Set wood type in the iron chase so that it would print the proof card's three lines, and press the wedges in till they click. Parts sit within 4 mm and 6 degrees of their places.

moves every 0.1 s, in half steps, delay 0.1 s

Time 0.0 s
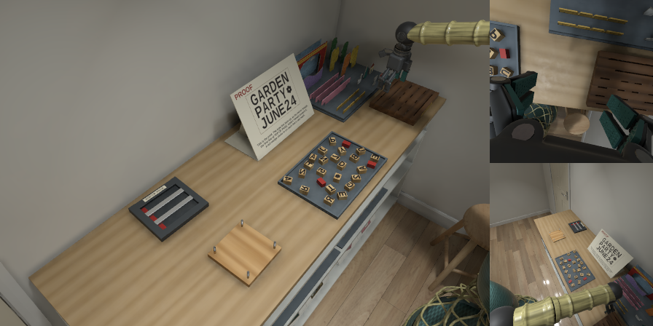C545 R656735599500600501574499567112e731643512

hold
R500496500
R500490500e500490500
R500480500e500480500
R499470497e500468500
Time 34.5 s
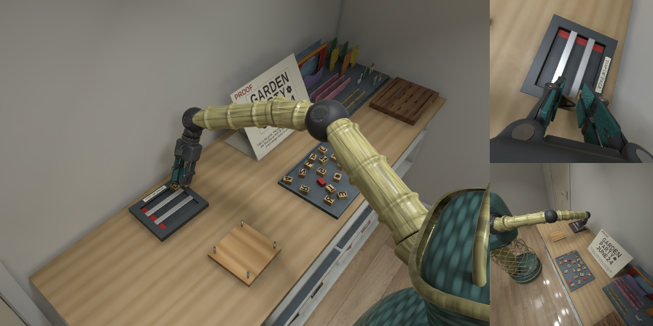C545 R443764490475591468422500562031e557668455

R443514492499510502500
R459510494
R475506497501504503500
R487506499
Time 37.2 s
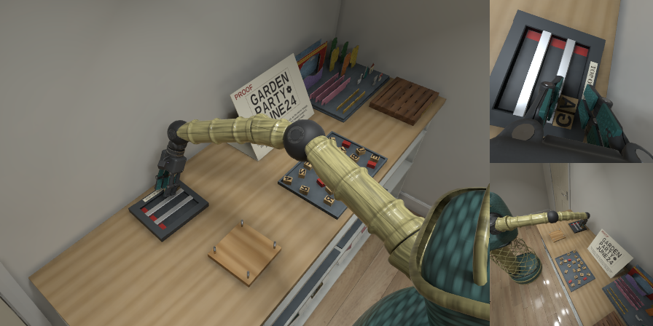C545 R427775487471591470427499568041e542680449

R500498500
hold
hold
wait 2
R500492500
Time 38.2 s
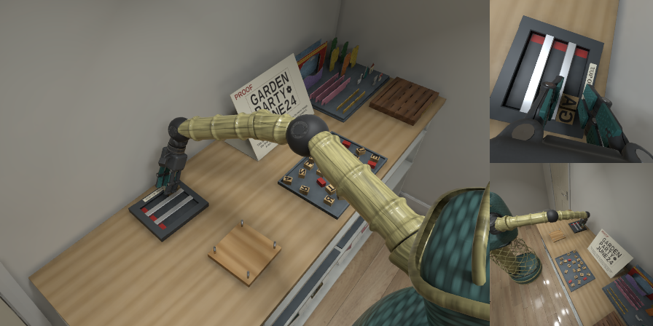C545 R429771487471591470427499568038e544677450

R595468495
R621480495498498499500
R634492494e626450540
R637498493498496499500
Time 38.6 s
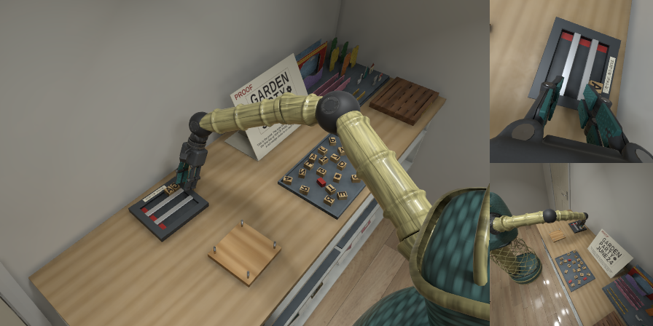C545 R451765486471591470426499568038e563662456

R639500492
R641500492
R639498492498496499500
R639498492
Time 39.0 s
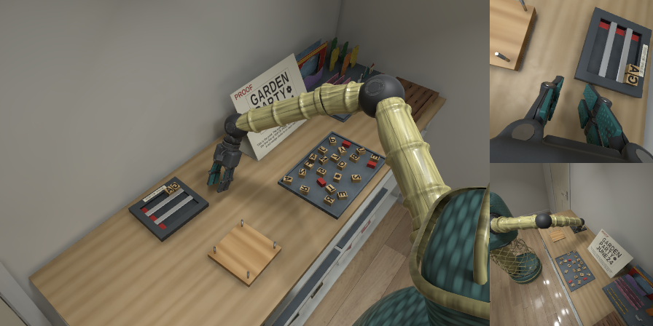C545 R481765485471591469425499566038e591653462

R639500493499496497500
R640500494
R641500492e629500492
R641500492499496497500
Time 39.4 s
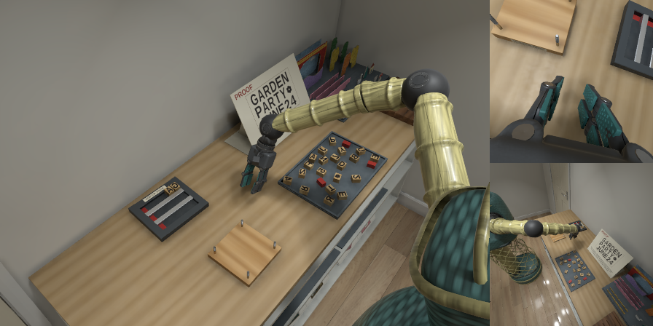C545 R507764483471591469424499565038e618649462

R641502492
R639500493
R635500492499498497500
R630502492499496497500
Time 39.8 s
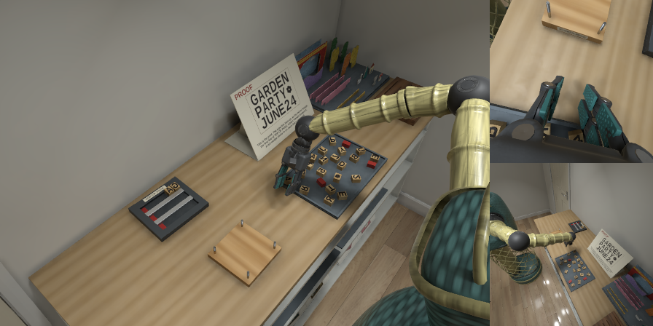C545 R541764481472591468423499564038e647651457

R621506495
R605510495e604550462
R592514496499498497500
R575518496
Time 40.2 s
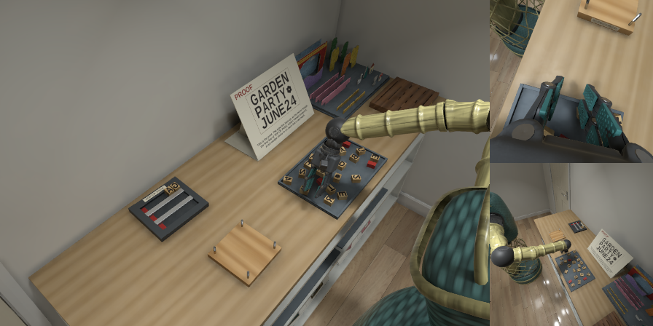C545 R565766480472590468422499563038e674659448

R558518495499498497500
R540516497
R525512497499498497500
R513506499
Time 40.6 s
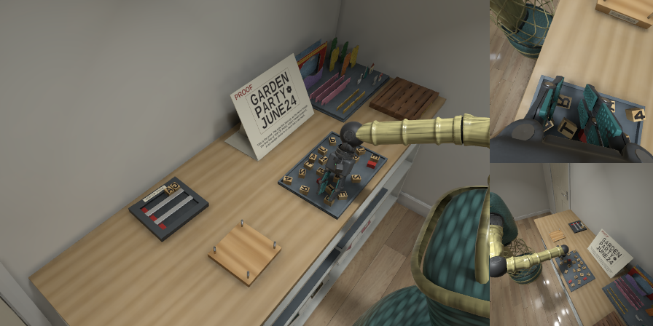C545 R576769479473590467422499562038e687670442

R504502500
hold
R500498496
hold
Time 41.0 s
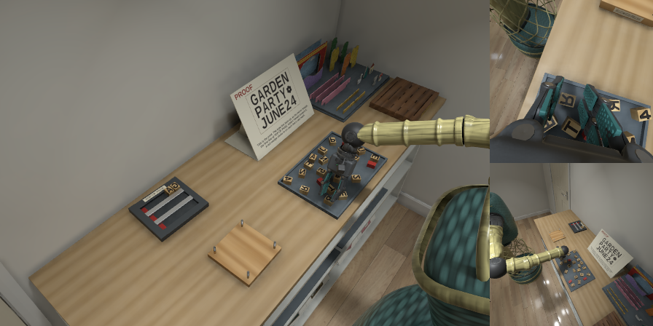C545 R578770479473590467422500562038e688671441

hold
hold
hold
R500512500
